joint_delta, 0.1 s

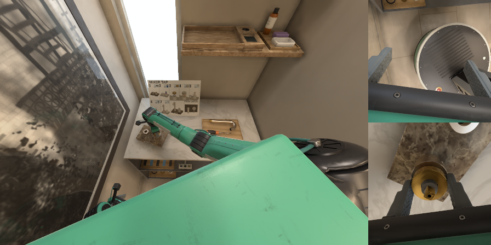R joints 37 -5 -36 49 17 -83 122, 642 -31 821, 0 -1 -100, 100 -4 0, 50. L joints -32 -4 6 121 22 -80 130, 279 200 830, 18 -35 -92, -66 -74 15, 110. Torso joints 843. Base. Head -23 54. Camera 120 -28 1623, 54 -22 -81, -39 -92 0

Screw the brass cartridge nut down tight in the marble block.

R499499499501498504502489 L500500500500500499500500 B500500500 E501500
